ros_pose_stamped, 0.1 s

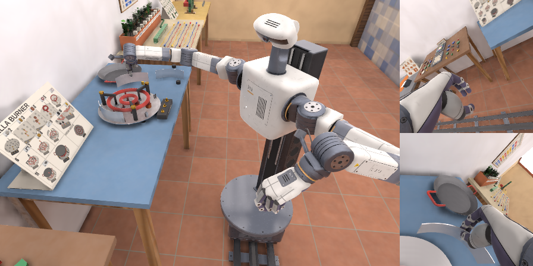R 446 -785 126, -3 -11 -99, -20 -97 11, 0, tips 15 40 124, 24 51 125, 6 52 124, -10 42 56, -22 42 51. L 420 410 223, 0 -1 -100, -94 34 0, 25, tips 15 -27 124, 24 -67 126, 7 -67 126, -10 -40 66, -21 -40 60. Base. Camera 802 681 819, -39 -68 -63, -86 50 -1
right_pose: {position: {x: 0.4461, y: -0.7854, z: 0.1259}, orientation: {x: 0.993, y: -0.102, z: -0.011, w: 0.055}}
right_gripper: {position: 0.0000}
right_thumb: {thumb_x: 0.0150, thumb_y: 0.0397, thumb_z: 0.1236}
right_index: {index_x: 0.0239, index_y: 0.0508, index_z: 0.1250}
right_middle: {middle_x: 0.0059, middle_y: 0.0522, middle_z: 0.1245}
right_ring: {ring_x: -0.0101, ring_y: 0.0422, ring_z: 0.0561}
right_little: {little_x: -0.0220, little_y: 0.0418, little_z: 0.0506}
left_pose: {position: {x: 0.4201, y: 0.4098, z: 0.2227}, orientation: {x: 0.574, y: -0.819, z: 0.003, w: 0.004}}
left_gripper: {position: 0.0250}
left_thumb: {thumb_x: 0.0148, thumb_y: -0.0267, thumb_z: 0.1243}
left_index: {index_x: 0.0238, index_y: -0.0668, index_z: 0.1255}
left_middle: {middle_x: 0.0068, middle_y: -0.0666, middle_z: 0.1256}
left_ring: {ring_x: -0.0098, ring_y: -0.0399, ring_z: 0.0660}
left_little: {little_x: -0.0212, little_y: -0.0395, little_z: 0.0595}
base: {forward: 0.0000, left: 0.0000, turn_left: 0.000}

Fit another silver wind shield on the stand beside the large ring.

right_pose: {position: {x: 0.4934, y: -0.7623, z: 0.1209}, orientation: {x: 0.995, y: -0.078, z: -0.008, w: 0.055}}
right_gripper: {position: 0.0006}
right_thumb: {thumb_x: 0.0172, thumb_y: 0.0540, thumb_z: 0.1179}
right_index: {index_x: 0.0219, index_y: 0.0426, index_z: 0.1223}
right_middle: {middle_x: 0.0052, middle_y: 0.0457, middle_z: 0.1213}
right_ring: {ring_x: -0.0102, ring_y: 0.0424, ring_z: 0.0560}
right_little: {little_x: -0.0214, little_y: 0.0414, little_z: 0.0509}
left_gripper: {position: 0.0248}
left_thumb: {thumb_x: 0.0148, thumb_y: -0.0264, thumb_z: 0.1245}
left_ring: {ring_x: -0.0098, ring_y: -0.0399, ring_z: 0.0658}
left_little: {little_x: -0.0215, little_y: -0.0396, little_z: 0.0590}
